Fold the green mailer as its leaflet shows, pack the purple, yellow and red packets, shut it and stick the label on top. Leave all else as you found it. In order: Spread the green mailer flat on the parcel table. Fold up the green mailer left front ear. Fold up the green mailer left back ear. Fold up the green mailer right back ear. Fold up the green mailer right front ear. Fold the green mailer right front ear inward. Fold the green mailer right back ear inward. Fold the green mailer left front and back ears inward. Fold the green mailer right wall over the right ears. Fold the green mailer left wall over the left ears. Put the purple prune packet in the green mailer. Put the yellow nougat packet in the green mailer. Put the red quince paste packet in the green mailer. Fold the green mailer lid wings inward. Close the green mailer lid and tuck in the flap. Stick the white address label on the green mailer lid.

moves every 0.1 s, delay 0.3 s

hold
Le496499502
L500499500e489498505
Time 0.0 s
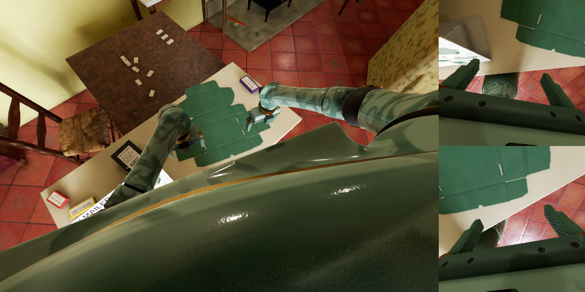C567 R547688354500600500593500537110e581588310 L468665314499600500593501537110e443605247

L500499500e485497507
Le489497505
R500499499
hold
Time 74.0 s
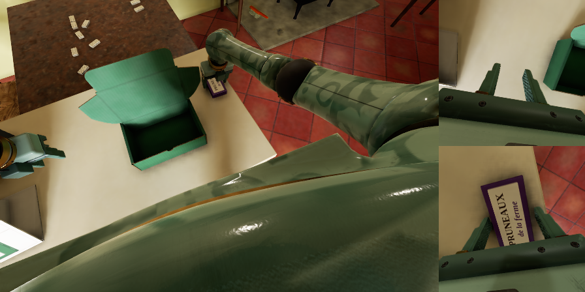C567 R496656386489598518593503536078e542580320 L392615289488597523590501543041e386587209

R500500500500500500497
R500499500
R500499500501500500497
hold
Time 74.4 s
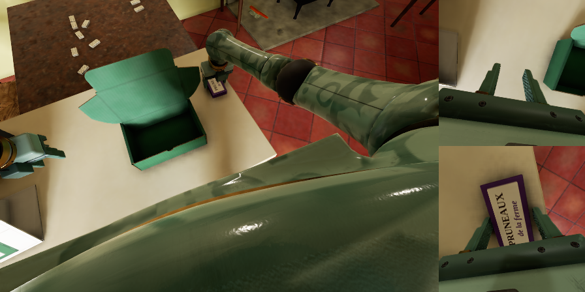C567 R496656386489598518593503536072e542580320 L392615289488597523590501543041e386587209

R500500499500500500497
hold
R500500500500500500497
hold
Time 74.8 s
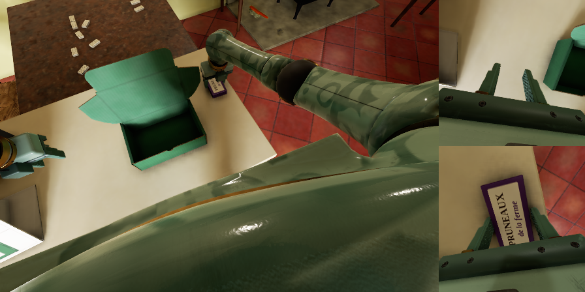C567 R496656386489598519593503536066e542580320 L392615289488597523590501543041e386587209

hold
R500500500500500500496
R500500500500500500509
hold
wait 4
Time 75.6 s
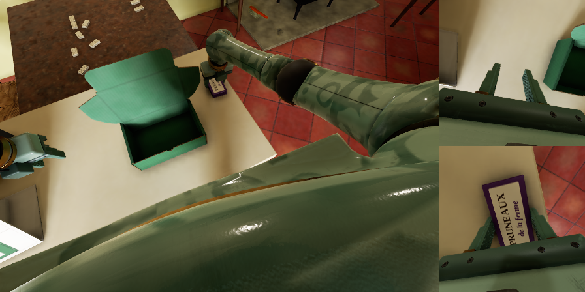C567 R496656386490598518593503536062e542580320 L392615289488597523590501543041e386587210

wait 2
R500491500
R500483500
R501478500
R500480499
R500487499
R500495500
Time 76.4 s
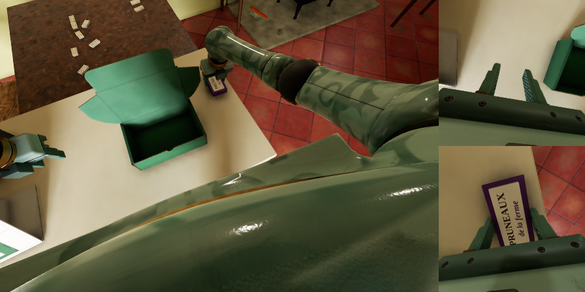C567 R496652386490598518593503536062e544580320 L392615289488597523590501543041e386587209

hold
hold
hold
hold
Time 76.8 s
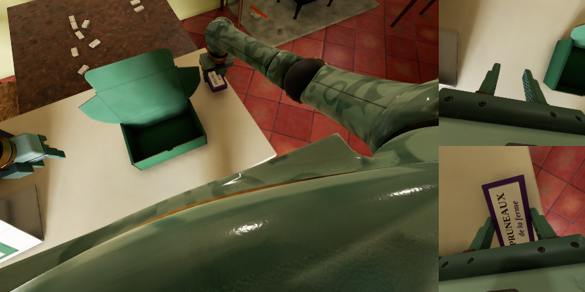C567 R496647386490598518593503536062e547580321 L392615289488597523590501543041e386587209

R500499499
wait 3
R503493495
R505485489500499500500
R509477480
R513473471e537506495
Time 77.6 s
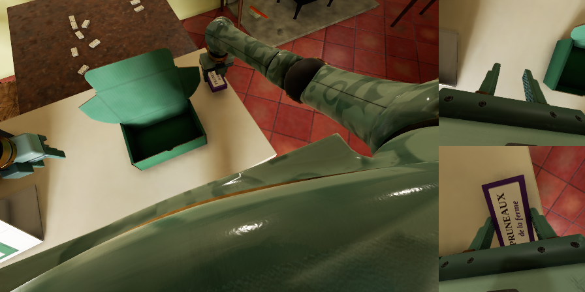C567 R496647385490598518593503536062e547580321 L392615289488597523590501543041e386587209

R516475460
R518481452499499499500
R518487447
R515489446499499499500
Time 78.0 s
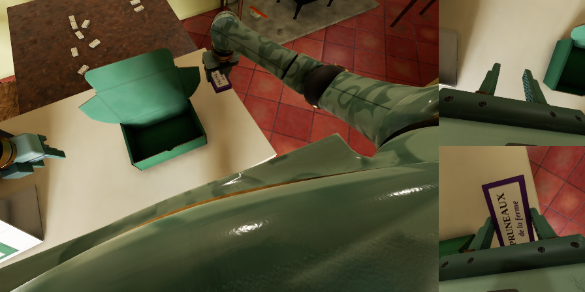C567 R500637376489598519593503537062e558583319 L392615289488597523590501543041e386587209

R502492447499498499500
R486494450
R468498460500499499500
R454501469
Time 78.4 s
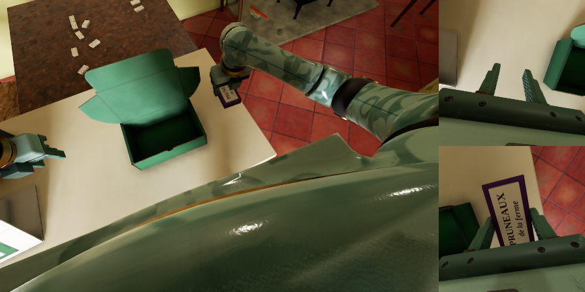C567 R506631354490598519592502538062e575586313 L392615289488597523590501543041e386587209

R448502476500499499500
R447501479
R450501481500499500500
R455502482
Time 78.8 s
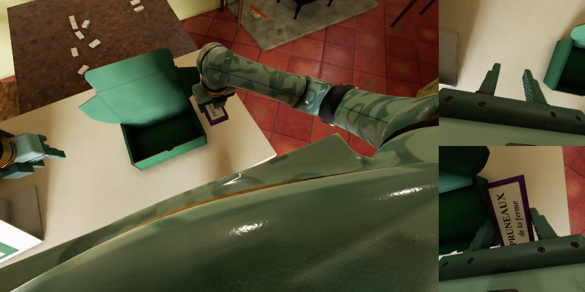C567 R491631339491598519592501540062e568589312 L392615289488597523590501543041e386587210

R466501487500499501500
R478502491
R490509496
R497519498
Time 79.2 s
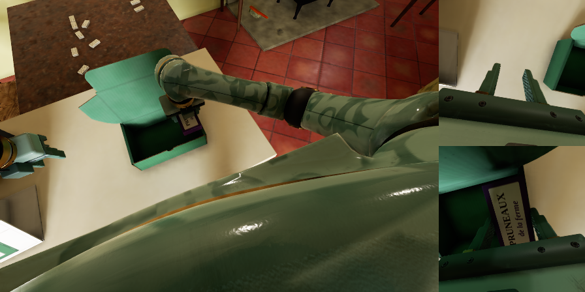C567 R471632331492598519591500541062e548591311 L392615289488597523590501543041e386587210

R500532500
R500541500
R500540500
R501534499
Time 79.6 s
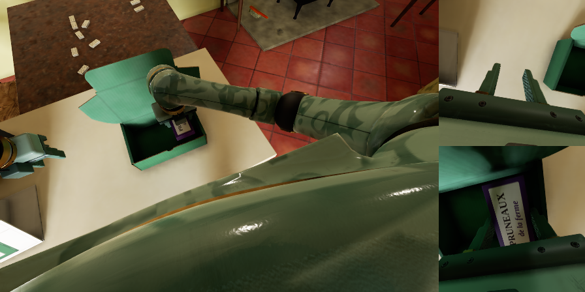C567 R467638330491598519591500541062e542592309 L392615289488597523590501543041e386587210

R501521499
R501510500501500500510
R500503500500500500508
hold
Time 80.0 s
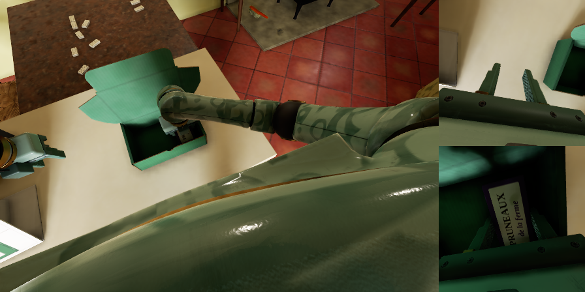C567 R467654330491598519591500541062e542595305 L392615289488597523590501543041e386587209

R500499500500500500500
R501497500
R501486499
R501473500 L500499500
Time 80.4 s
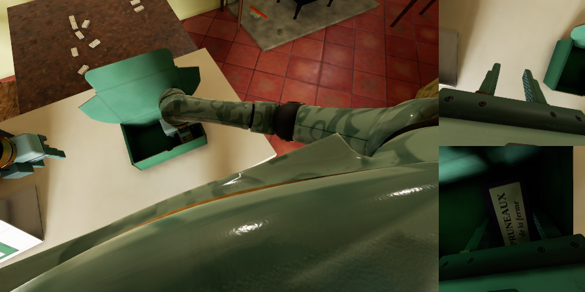C567 R467655330491598519591500541070e542595305 L392615289488597523590501543041e386587209

R500466500 L500493501501500500500
R500463500 L500485503502501500508
R500451500501499500500e498490512 L500473507503501501500
R500437500501498501500e496485517 L500462510505500502507e486484514
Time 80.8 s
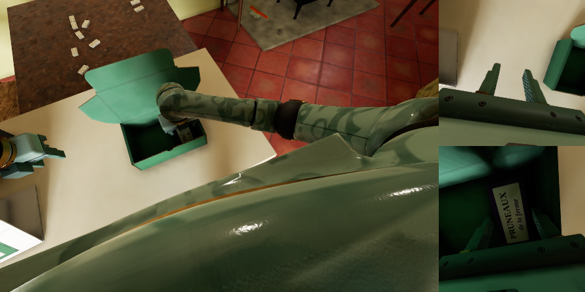C567 R467648330491598519591500541070e543595306 L392615289488597523590501543041e386587210

R500431500503496502500 L501454512506500503500e483479517
R501430500505495503500 L501451512506500503507e482474519
R500429500507493503500e498466530 L500450512506501502500e482471520
R500429500507492504500e500449539 L500450513506501502508e484470520
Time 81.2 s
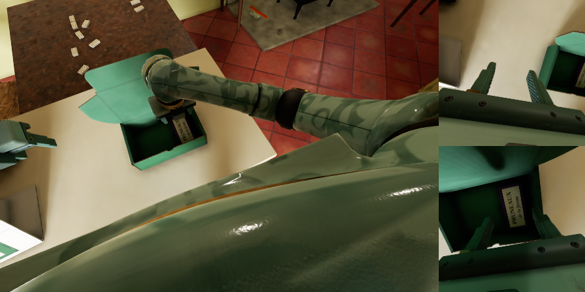C567 R467625330489597520590501543070e543591310 L392602292487595529591500542056e382582213

R500430500507492504500e503436541 L500450513506501503500e486469521
R501429500506493504500e502436534 L500450513506500503506e488469520
R501429499506493504500e499442524 L501453512506500502500e490470519
R501431499506493504500e500444518 L501458510505501502500e492471515
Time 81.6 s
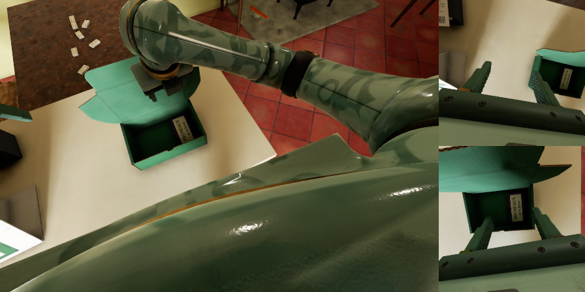C567 R467596330481594529585501553070e542577322 L392581297483591537591500542071e374570221

R500443499505494503500 L500468507504501502500
R500459499504495502500 L500479505503500501500
R500479500 L501490503
L501496501501500500503
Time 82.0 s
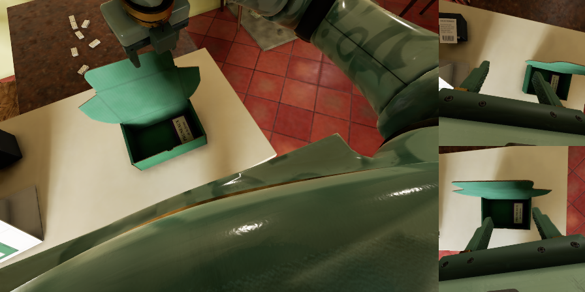C567 R467567330472589535579500561070e543551334 L392563302480588544591500541077e370557229

R500499500
hold
hold
hold
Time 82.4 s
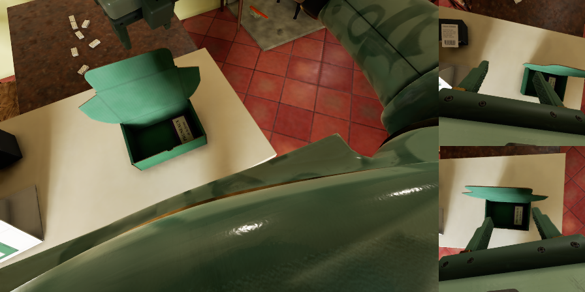C567 R467559330470588536577500564070e543542335 L392559303479587546591500542080e369553231

R501501500
R500505500e509484504 L500504500e494487491
R500513500e516470507 L500512501e489481485
R500520500e516470506 L500520501500501500500e489488486
R500526501499500500500e512480504 L500526501e492499489
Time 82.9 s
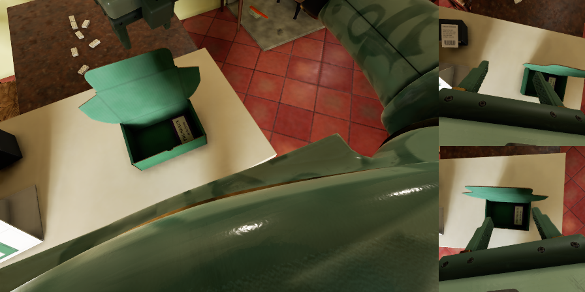C567 R467559330470588536577500564070e543542335 L392559303479587546591500542080e369553231

R500528501e508488502 L500529500e494507492
R501526500e505494501 L500526499500500500500e496511495
R501520499e503496501 L500520499e497512498
R501517499e502495500 L501516499e497511500
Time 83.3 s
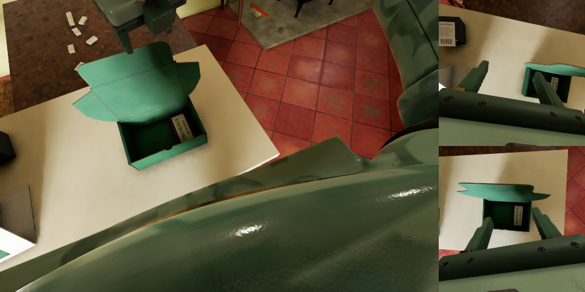C567 R468560328470588536577500563070e549525336 L393560302480587545591500541080e366542224

R501514499e501494498 L501513499e497511501
R501507499e501489496 L501507499e497507500
Re501488496 Le499501501
hold
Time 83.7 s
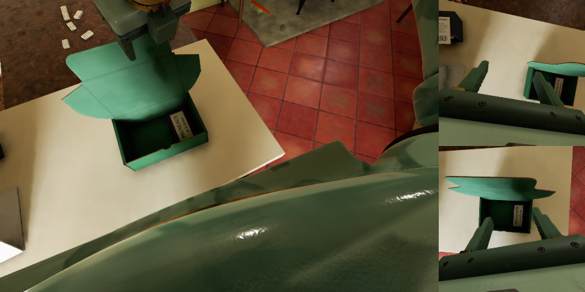C567 R469561325470588536577500563070e552513333 L394561298480587545591500541080e365538219

hold
L500501500
R500500500501500500500
B500502500
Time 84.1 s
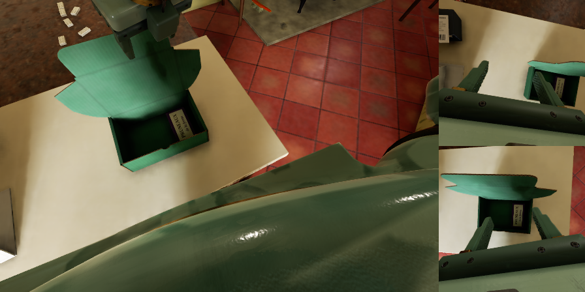C567 R470558324470588536577500563070e553505330 L395558297480587545591500541080e365535218

B501506501
B502511502
B503516503
B503521504
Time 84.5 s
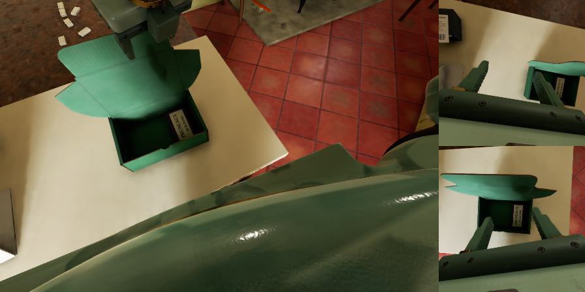C567 R470559324470588537577500563070e553505330 L395559297480587545591500541080e365535218

B504526504
B505531505
B505536506
B506541507
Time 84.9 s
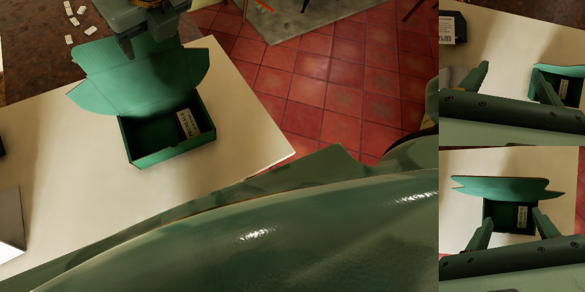C567 R470559324470588537577500563070e553505330 L395559297480587545591500541080e365535218

B507545507
B507548508
B507552509
B508555509
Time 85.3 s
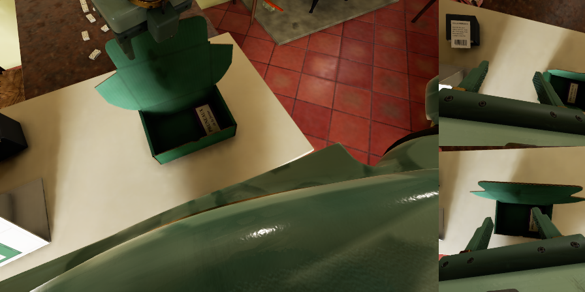C567 R470559324470588537577500563070e553505330 L395559297480587545591500541080e365535218

B509558510
B509560510
B509562511
B509564511
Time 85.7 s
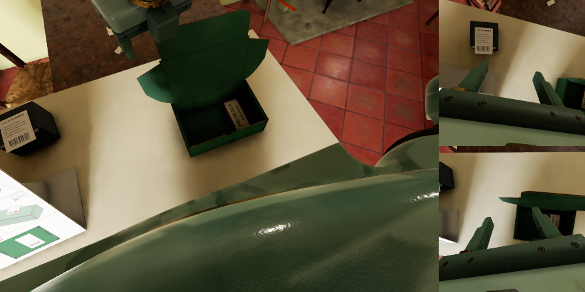C567 R470559324470588537577500563070e553505330 L395558297480587545591500541080e365535218

L500499499 B509565511
B509566511
B509566511
B510566511
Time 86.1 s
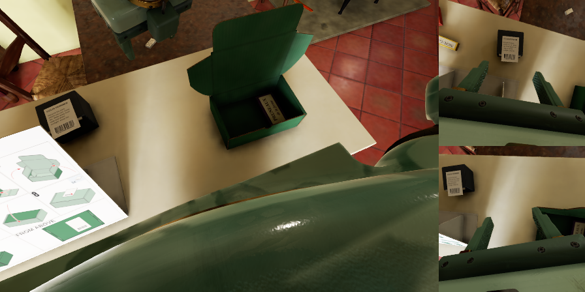C567 R470559324470588537577500563070e553505330 L395559297480587545591500541080e365535218

B510565511
B509564511
B509563510
B509561510
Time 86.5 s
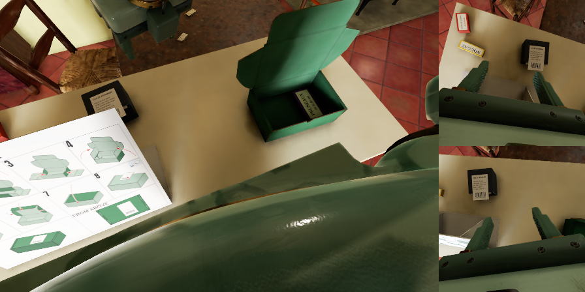C567 R470559324470588537577500563070e553505330 L395558297480587545591500541080e365535218

B509559510
B508557510
B508553509
B507550508
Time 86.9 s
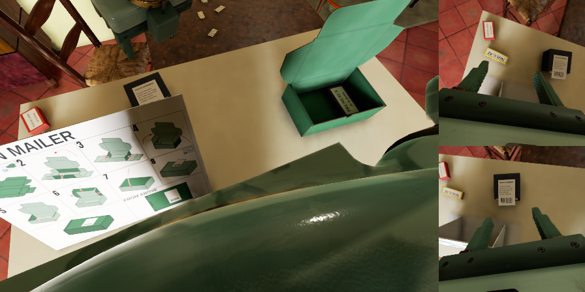C567 R470559324470588537577500563070e553505330 L395558297480587545591500541080e366535218

B507546508
B506543507
B506538506
B505534506
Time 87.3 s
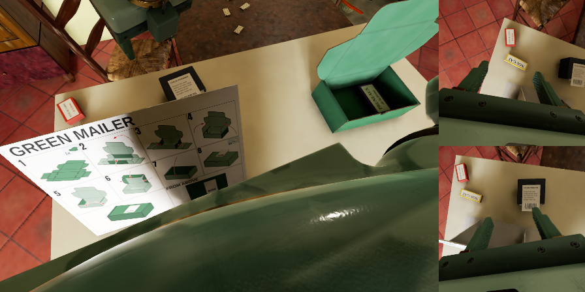C567 R470559324470588537577500563070e553505330 L395559297480587545591500541080e366535218

B504529505
B504524504
B503518503
B502513503
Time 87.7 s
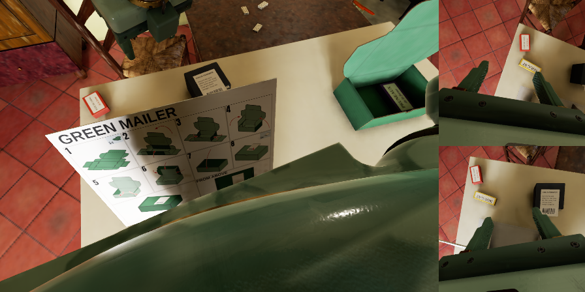C567 R470559324470588537577500563070e553505330 L395559297480587545591500541080e366535218

L502499500500500501500 B501508501
hold
hold
hold
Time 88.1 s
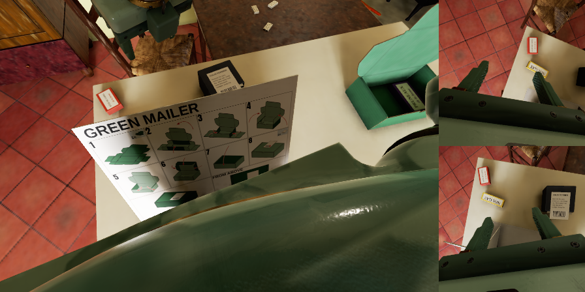C567 R470559324470588537577500563070e553505330 L395559297480587545591500541080e366535218

Re502489496
Re501471487
Re500460480
Re498458476
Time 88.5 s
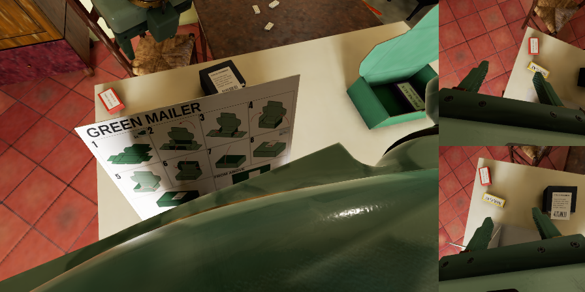C567 R470559324470588537577500563070e553505330 L395558297479587545591500541080e365535218

Re496458472
Re493460469
R501500499e491463467
Re488466464
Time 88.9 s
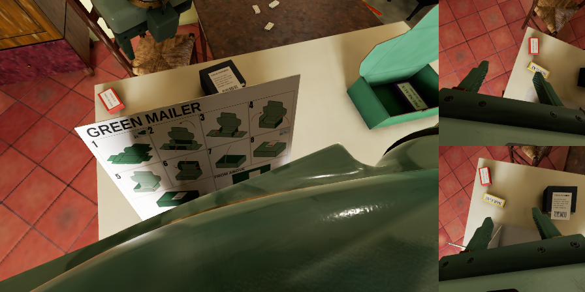C567 R470559324470588537577500563070e553491323 L395558297479587545591500541080e365535218

Re486469462
Re484473461
R500499500e487482472
Re494493488
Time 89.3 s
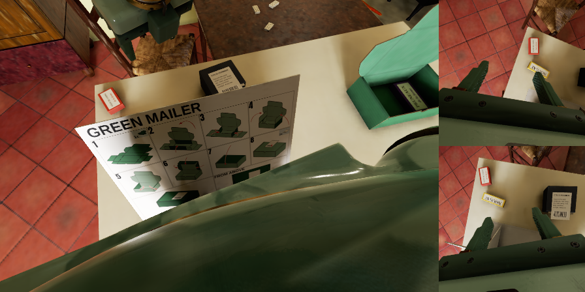C567 R470559323470588537577500563070e549475309 L395559297479587545591500541080e365535218

hold
R501500500
hold
R499501499500499499500 L500501500
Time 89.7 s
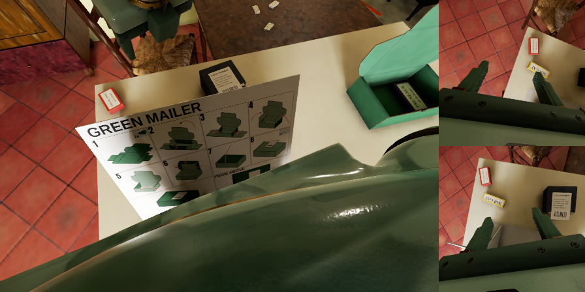C567 R470559324470588537577500563070e544467298 L395559297479587545591500541080e366535218

R496508500500495499500e498509513 L498506505499499499500
R490517501499490499500e498520528 L495513512498498498500
R482530502499483498500e495536543 L492523522496497498500
R475542503499476497500 L489532530495496497500
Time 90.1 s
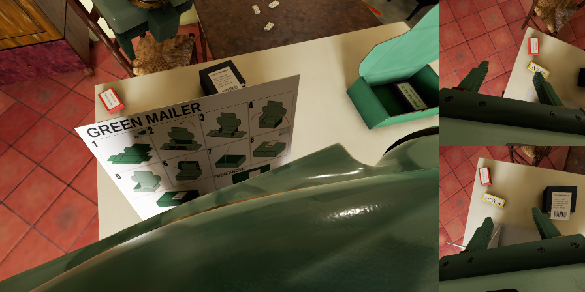C567 R469559324470588536577500564070e544468298 L395559297479587545591500541080e365535218

R471550503499471497500 L487537534494495496500
R469553502498469497500 L485539535494494496500
R468554502498468497500 L486539535494494496500
R468554503498468497500 L487540536494494496500
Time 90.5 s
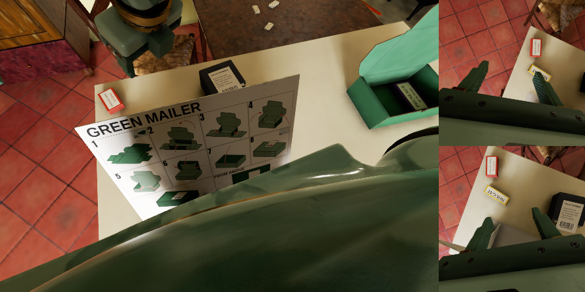C567 R463571324466590528560498580070e541481313 L391568305480590540589500545080e366540225

R467554503499469497500 L486539536494494496500
R467553503499473497500 L486539535494495496500
R468549502499481499500 L487538533494495497500
R470542502500489500500 L488534530495495497500
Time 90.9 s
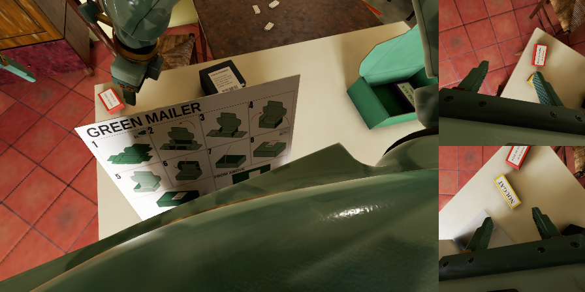C567 R449593326462592508518499598070e532507327 L385584320483594529585499553080e371548238

R477531502 L492525523496496498500
R485519501 L495515515498498499500
R493508500 L498506507
hold
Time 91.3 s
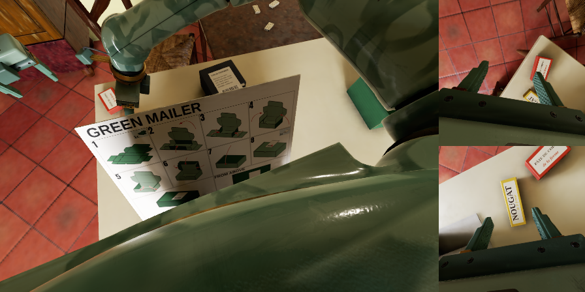C567 R436615327465594496489501599070e521533327 L380600334487597519581500559080e380554253

R499499500
R500499500500500500500
hold
hold
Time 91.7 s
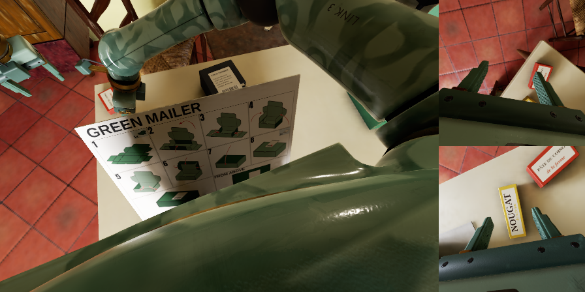C567 R432620328465594496488500599070e517538325 L378605338487598516580500561080e383555258

R500499499
hold
R499499499e499497499 L500499500
Re498496499 L499498500
hold
L500499499
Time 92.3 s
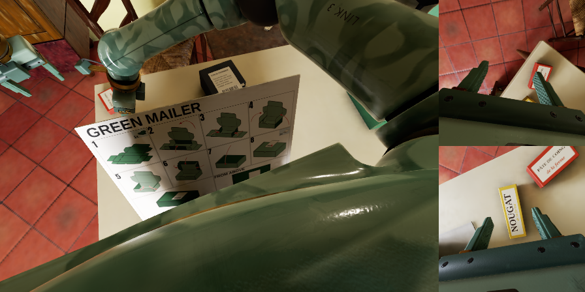C567 R432620328465594496488500599070e517538325 L378605339487598517580500561080e383555258

hold
R500499499500500500497
R500505499500500500496
R500514499
R500524500500500500497
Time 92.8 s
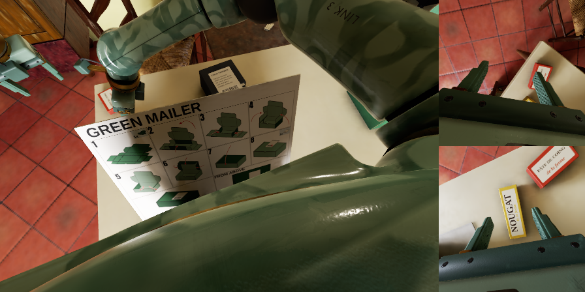C567 R432619327465594496488500599070e516537325 L378604338487598517580500561080e383555258

R500530500
R500529499500500501497
R500521499
R501511500501500500497
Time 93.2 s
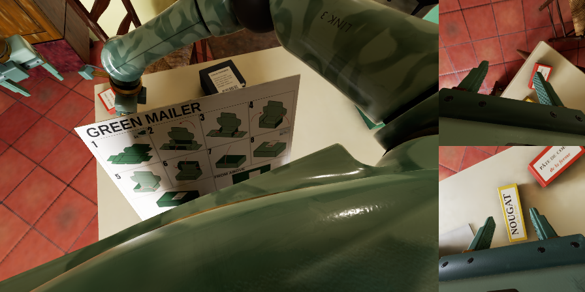C567 R432625327465594496488500599063e515541324 L378604338487598517580500561080e383555258

R501504500
R500500500500500500497
hold
R500499500500500500497
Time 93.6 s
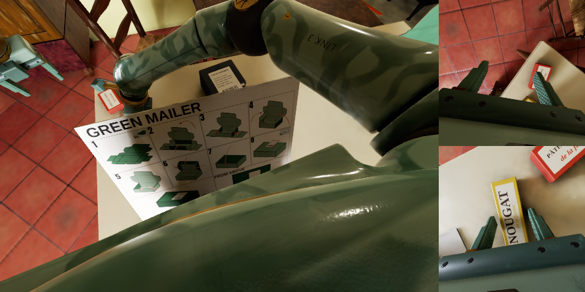C567 R432635327465593496488500599057e514549322 L378604338487598517580500561080e383555257

hold
R500500499500500500497
hold
R501499500500500500497
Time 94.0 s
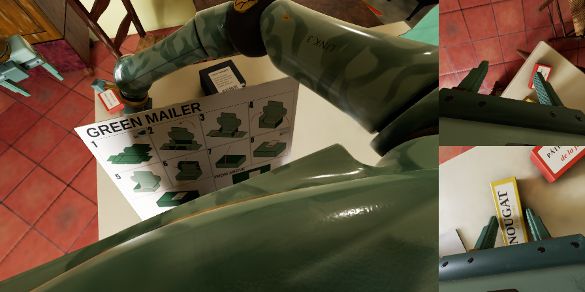C567 R432635327465593496488500599051e514549322 L378604338487598517580500561080e383555257

R501499500
R501499500500500500497
R500500499
R500500500500500500497
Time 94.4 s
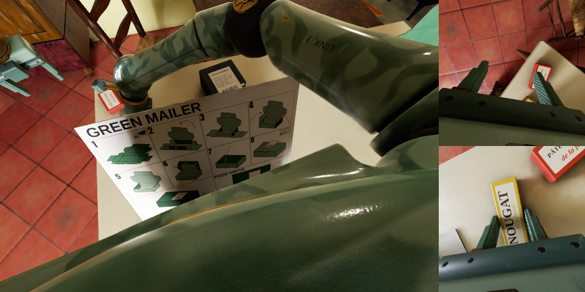C567 R432635327465593496488500599045e514549322 L378604338487598517580500561080e383555258

hold
hold
hold
hold
